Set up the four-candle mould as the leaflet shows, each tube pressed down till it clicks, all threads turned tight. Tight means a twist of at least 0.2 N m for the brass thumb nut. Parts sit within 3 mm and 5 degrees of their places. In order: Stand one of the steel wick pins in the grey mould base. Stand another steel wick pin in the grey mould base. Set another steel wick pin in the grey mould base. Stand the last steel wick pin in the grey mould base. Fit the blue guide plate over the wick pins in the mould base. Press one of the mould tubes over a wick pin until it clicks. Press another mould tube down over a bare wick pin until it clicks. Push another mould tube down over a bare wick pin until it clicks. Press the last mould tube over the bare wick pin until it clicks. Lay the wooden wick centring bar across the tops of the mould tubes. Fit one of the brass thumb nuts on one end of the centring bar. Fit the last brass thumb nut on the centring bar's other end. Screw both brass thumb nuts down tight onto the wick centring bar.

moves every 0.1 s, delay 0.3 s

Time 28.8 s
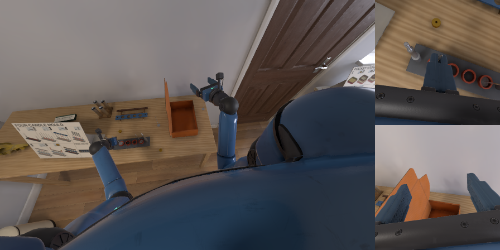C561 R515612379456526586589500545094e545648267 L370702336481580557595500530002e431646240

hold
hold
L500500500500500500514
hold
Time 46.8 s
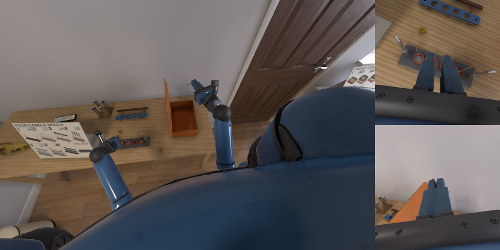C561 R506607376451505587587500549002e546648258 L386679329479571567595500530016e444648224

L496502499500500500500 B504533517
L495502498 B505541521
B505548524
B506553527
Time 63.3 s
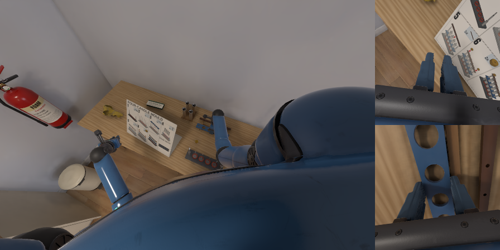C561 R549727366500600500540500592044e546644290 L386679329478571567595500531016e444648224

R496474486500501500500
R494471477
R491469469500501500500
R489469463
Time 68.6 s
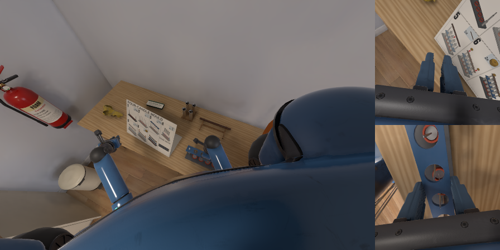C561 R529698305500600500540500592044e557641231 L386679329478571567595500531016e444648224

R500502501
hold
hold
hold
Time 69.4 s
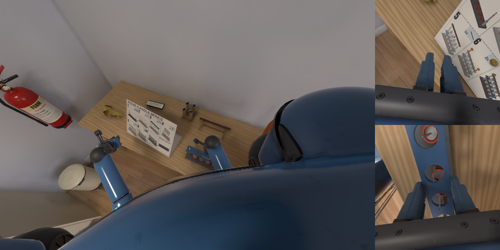C561 R529700306500600500540500592044e557641231 L386679329478571567595500531016e444648224

R500519500
R500518500
R500515500
R500512500
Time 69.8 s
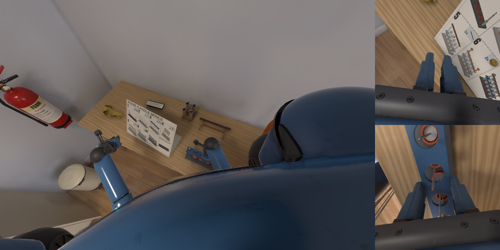C561 R529706306500600500540500592044e557641231 L386679329478571567595500531016e444648224

R500507500
R500503500
R500501500
hold
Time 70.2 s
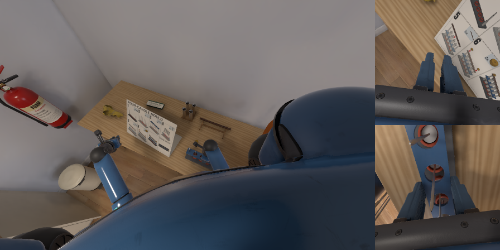C561 R529713305500600500540500592044e557641232 L386679329478571567595500531016e444648224

hold
R500499500500500500512
hold
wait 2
R500500500
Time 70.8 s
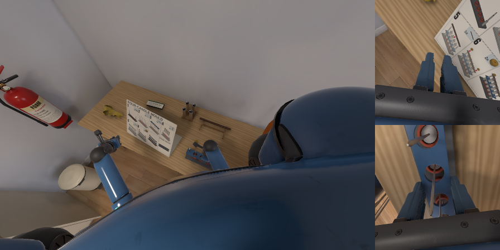C561 R529713306500600500540500592044e557641232 L386679329478571567595500531016e444648224

hold
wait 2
R500496500
R500492500
R500486499
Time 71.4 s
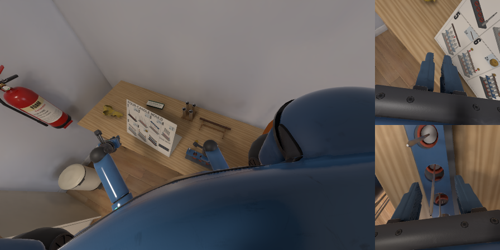C561 R529713306500600500540500592056e557641232 L386679329478571567595500531016e444648224

R500481499
R500475500
R500472500
R500470500
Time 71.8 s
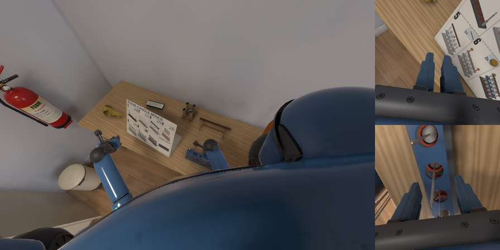C561 R529710306500600500540500592056e557641231 L386679329478571567595500531016e444648224

R500471501500500500510
R499474504500502501500
R498479509501504502500
R495486517502507504500
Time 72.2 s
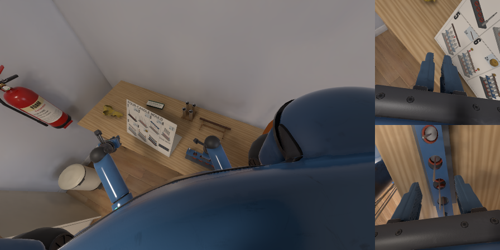C561 R529698306500600500540500592056e557641231 L386679329478571567595500531016e444648224

R493493525503510506500
R492498532504512507500
R490501538505513508500
R489502542507513509500
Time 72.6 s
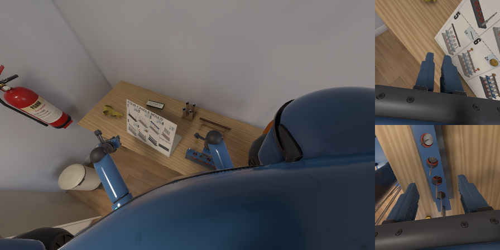C561 R528688310496600502545500589066e555642234 L386679329478571567595500531016e444648225

R489502544508513509500
R489502546509512509500
R488502548510512509500
R488502550510511509500
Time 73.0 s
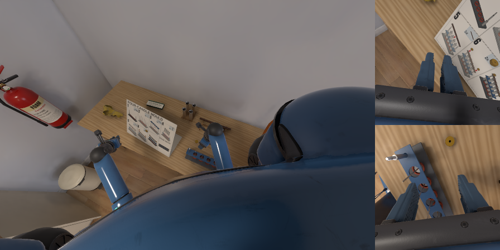C561 R524688326485598511562500579066e550645243 L386679329478571567595500531016e444648224

R488502551511510509500
R488501552512510509500
R488501553512510509500
R488501554513509508500
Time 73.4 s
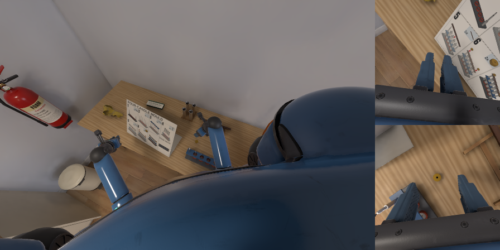C561 R518689347475593528575500566066e547647254 L386679329478571567595500531016e444648224

R488501553513509507500
R489501546512508507500
R491500539510506505500
R494500527507504503500
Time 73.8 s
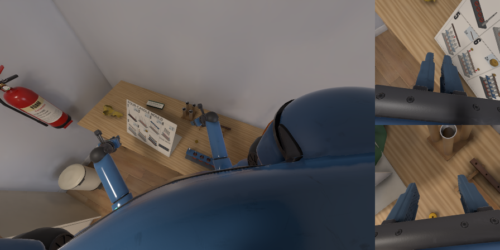C561 R513690371469583547584500554066e545648265 L386679329478571567595500531016e444648224

R497500516505502502500
R498500507503501501500
hold
hold
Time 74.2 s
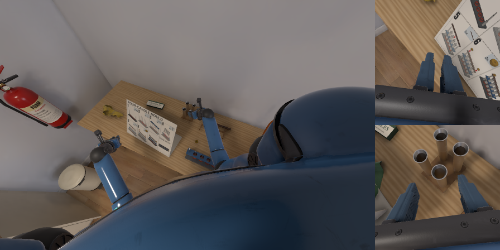C561 R509690388468573561589500546066e543648274 L386679328478571567595500531016e444648224

hold
R500504501500500500480
R499510503
R497518506
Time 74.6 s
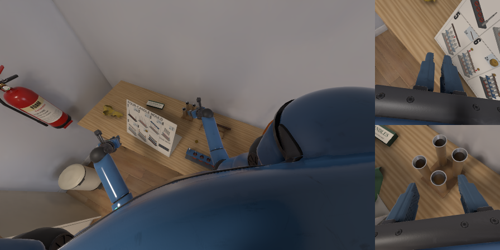C561 R509690390468571563589500545066e543648275 L386679329478571567595500531016e444648224

R496524508
R496526508
R496524507
R497520506
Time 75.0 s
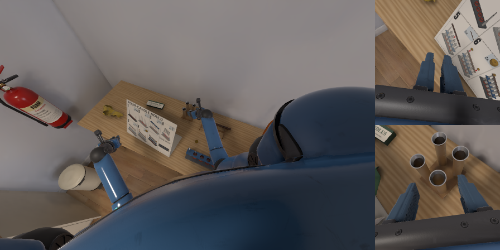C561 R508695391468571563589500545059e542647277 L386679329478571567595500531016e444648224

R497516506
R498511504
R499506502
hold
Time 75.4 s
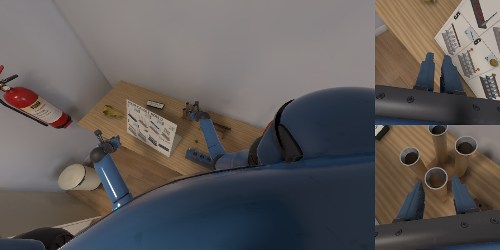C561 R506706395468571563589500545046e541646282 L386679328478571567595500531016e444648224

R500501500
hold
hold
R500499499500500500460
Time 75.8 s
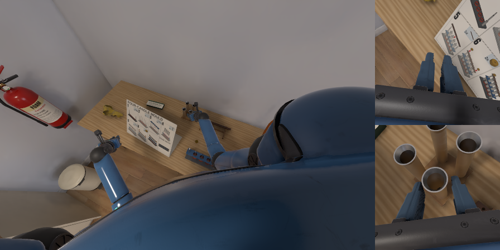C561 R506709396468571563589500545046e540646284 L386679329478571567595500531016e444648224

R500499499500500500460
R500500500500500500460
R500500500500500500462
hold
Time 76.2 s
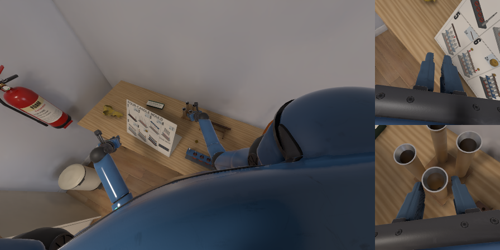C561 R506709396468571563589500545045e540646284 L386679329478571567595500531016e444648224

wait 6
R500497500
R500493500
R500487500
R500482499
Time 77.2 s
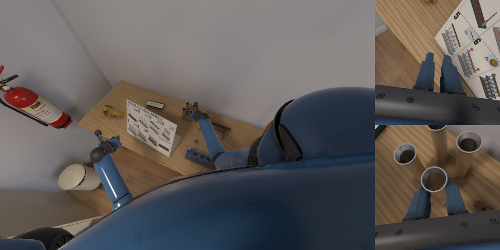C561 R506709396468571563589500545027e540646284 L386679329478571567595500531016e444648224

R501476498500499500500
R502472495500498500500
R504467490500497500500
R506463485500495500500
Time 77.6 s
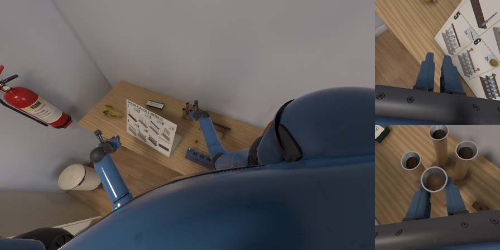C561 R506703396468571563589500545027e541646282 L386679328478571567595500531016e444648224

R507460479500493500500
R508459476500492500500
R508462477500492500500
R507467481500493500500
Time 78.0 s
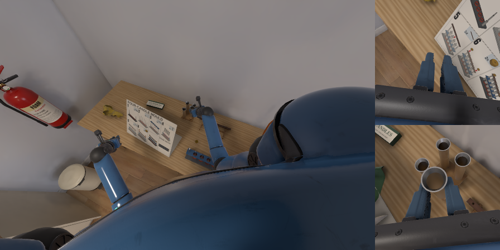C561 R508688390465571561586500551027e542647277 L386679328478571567595500530016e444648224

R505477487
R503486492500497501500
R501493496
R500498499
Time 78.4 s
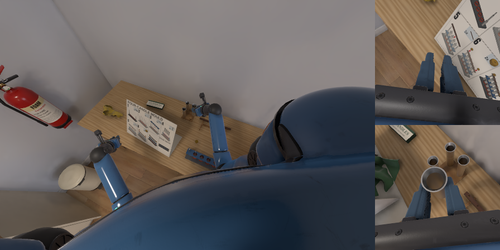C561 R511672381459571557581499559027e544648271 L386679329478571567595500530016e444648225

hold
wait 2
B498503497
B496509490
B493516483
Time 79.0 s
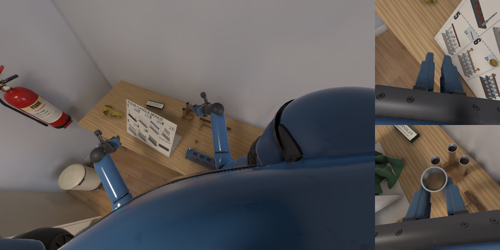C561 R512669380457571556579500561027e544648270 L386679329478571567595500531016e444648224

B491522477
B488527472
B486532466
B484537461
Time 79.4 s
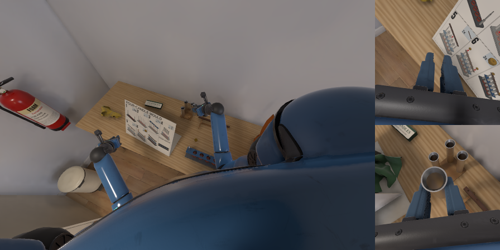C561 R511670379457571556579501561027e544648270 L385679328478571567595500531016e444648224

B483540457
B482543455
B482545453
B481546451
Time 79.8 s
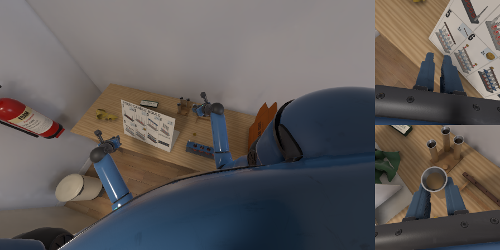C561 R511670380457570556579500561027e545648272 L386679328478571567595500531016e446648225

B481546451
B482545452
B483543454
B483541457
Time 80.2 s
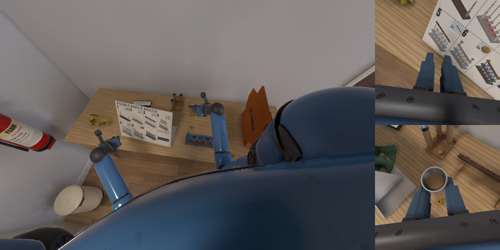C561 R512669380457570556579500561027e545648273 L386679329478571567595500531016e446648225

B484537460
B486533465
B488528470
B490522476
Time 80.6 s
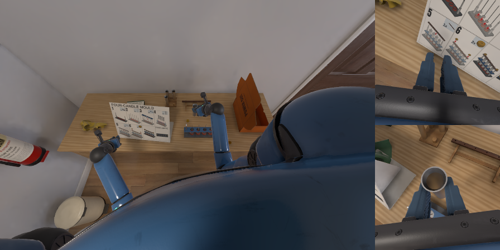C561 R512669380457570556579500561027e545648272 L386679329478571567595500531016e446648225

B493516482
B495510489
B498504495
hold
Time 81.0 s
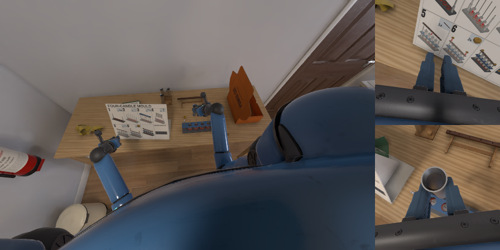C561 R512669380457570556579500561027e545648272 L386679329478571567595500531016e446648226

hold
hold
hold
hold
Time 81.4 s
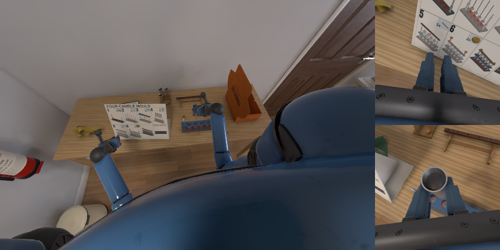C561 R512669380457570556579500561027e544648270 L386679329478571567595500530016e444648224

R498499499
R498499500
R498500501
R498500501
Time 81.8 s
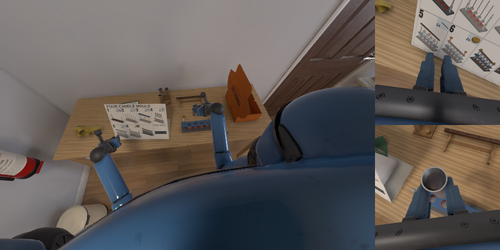C561 R512669380457570556579500561027e544648270 L386679329478571567595500531016e445648225

R497499500
R497499499
hold
hold
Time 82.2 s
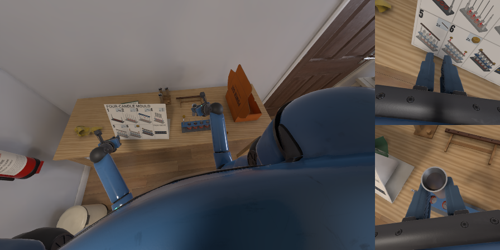C561 R510669380457571556579500561027e544648270 L386679328478571567595500531016e444648224

hold
hold
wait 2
R501499500
hold
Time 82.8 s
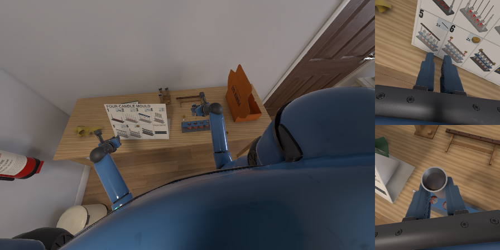C561 R510669380457570556579500561027e544648270 L386679329478571567595500531016e444648224

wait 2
R497500498
R492500495
R487502490
R484504488
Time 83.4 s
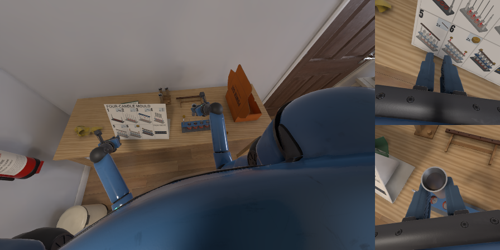C561 R510669380457570556579500561027e544648270 L386679329478571567595500531016e444648224

R487509489
R491515492
R495522496
R499527499
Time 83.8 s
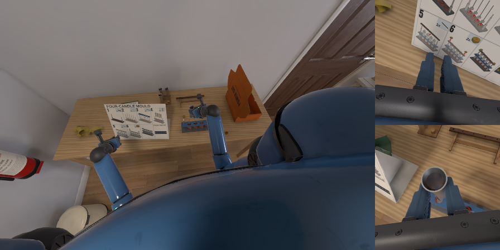C561 R505670376457571556579500561027e544648267 L386679329478571567595500531016e444648224

R500530500499499500500
R500529500
R500525500
R501520499
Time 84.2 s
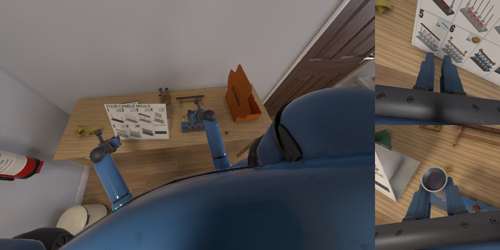C561 R502680374457571556579500561027e545648264 L386679329478571567595500531016e444648224

R500515499
R500510500
R500506500
R500504500
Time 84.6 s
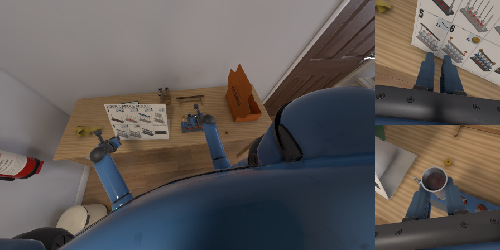C561 R502691374456571555579501561027e545648264 L386679328478571567595500531016e444648224

R500502500
hold
hold
R500504500
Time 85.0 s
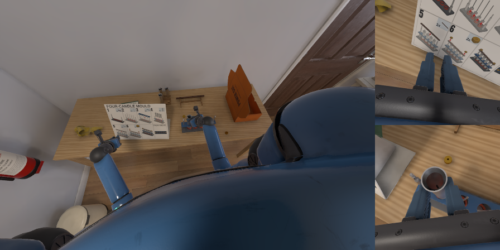C561 R502695374456571555579501561027e545648264 L386679329478571567595500531016e444648224

R500509500
R500514500
R500518500
R500518500
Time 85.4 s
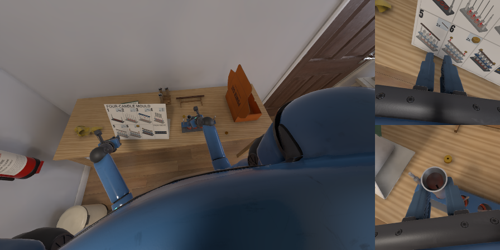C561 R502696374456571555579501561027e545648264 L386679329478571567595500531016e444648224

R500516500
R500513500
R500511500
R500511500
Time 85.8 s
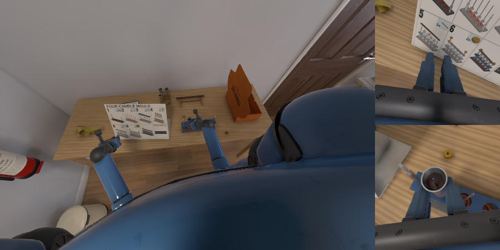C561 R502704374456571555579501561027e545648265 L386679329478571567595500531016e444648224

R500511499
R500513499
R500514500
R500514500
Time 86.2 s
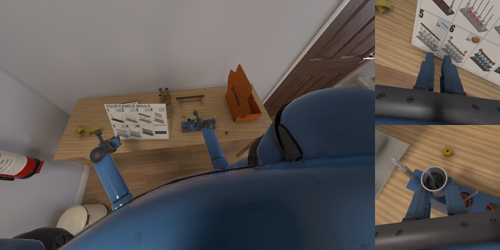C561 R502707375456570556579500561027e544648266 L386679329478571567595500531016e444648225

hold
R500514500497500498500
hold
hold
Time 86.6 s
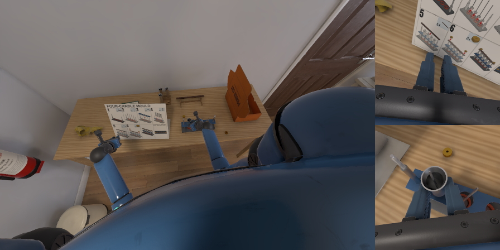C560 R502707376456569558579500561027e544648267 L386679329478570568595500531016e444648226

hold
R500505500
R500498500
R499497500
hold
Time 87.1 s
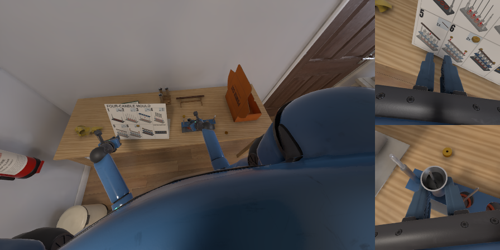C560 R502708376456569558579500561027e544648267 L386679329478571567595500531016e444648226

hold
hold
hold
hold
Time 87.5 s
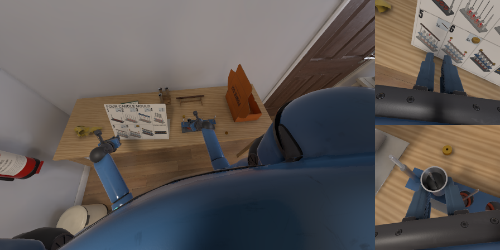C561 R502707374457571556579500561027e544648265 L386679328478571567595500531016e444648224

R500498500
R500500500500500500510
R499500500500500500507
hold
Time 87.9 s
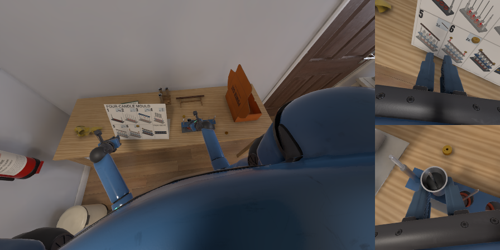C561 R502707374457571556579500561027e544648265 L386679328478571567595500531016e444648224

hold
hold
hold
hold
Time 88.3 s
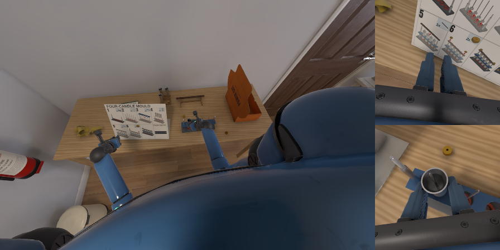C561 R502707374457571556579500561034e544648266 L386679329478571567595500531016e444648224

hold
hold
hold
R502498498
R504495496
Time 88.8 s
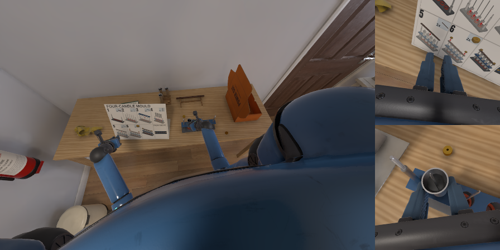C561 R502707374457571556579500561034e544648266 L386679329478571567595500531016e444648224

R506490492
R508486489
R509480488
R509475488500500500532
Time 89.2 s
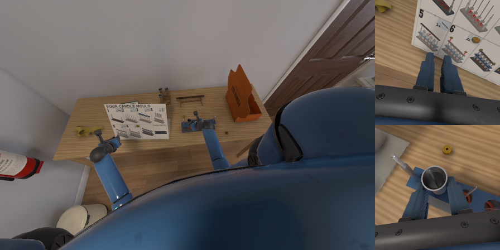C561 R503706373457571556579500561034e545648264 L386679328478571567595500531016e444648224

R508470493
R506468500
R504473511
R504480522500499500500
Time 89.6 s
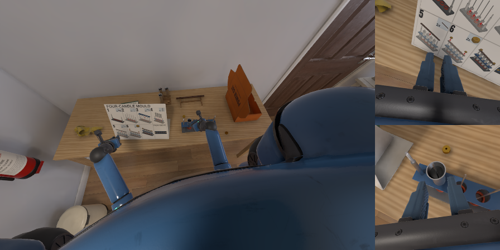C561 R507696368457571556579500561034e546648258 L386679329478571567595500530016e444648224

R505491534500498500500
R506501543500497501500
R506507547500497500500
R506508547500497500500
